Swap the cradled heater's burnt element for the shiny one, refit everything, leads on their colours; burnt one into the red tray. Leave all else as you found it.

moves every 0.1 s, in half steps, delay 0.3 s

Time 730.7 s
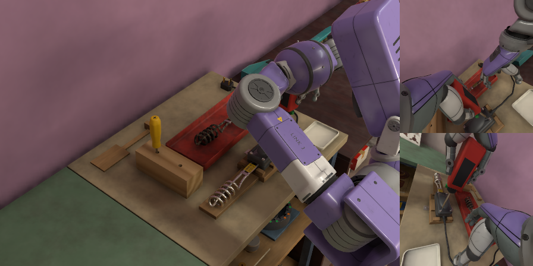C540 R580736574499600500402499482078t515500624i523594626m506594625r490540566e675698564 L568713547496600501567504426035t514477624i521427625m504426625r487437620e531666474

L478500520500530500500
L484506516502524499500
L490512510502516499500
L495508503500508500500
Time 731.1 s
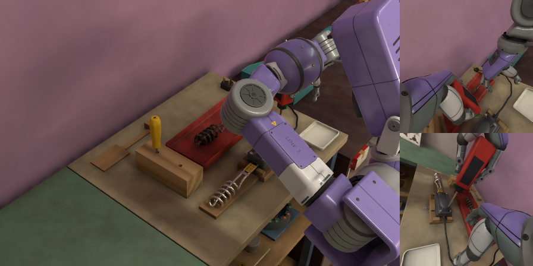C540 R580736574499600500402499482078t515500624i523594626m506594625r490540566e675698564 L564711550496600502552504415035t514477624i521427625m504426625r487437620e527668472

hold
hold
L500498500t506445468r502500500
L495504503501494497500
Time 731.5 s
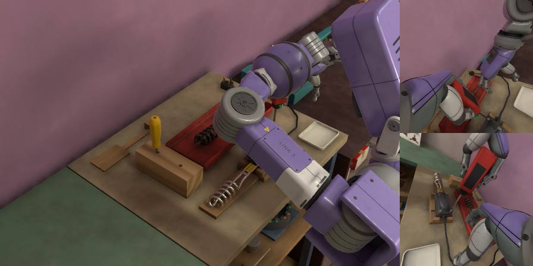C540 R580736574500600500402499482078t515500624i523594626m506594625r490540566e675698564 L561713553497600503541504409035t514477624i521427625m504426625r487437620e524672470

L492510503499490496500
L494518502501492497500
L498524501t508446469r502503500
L500524500
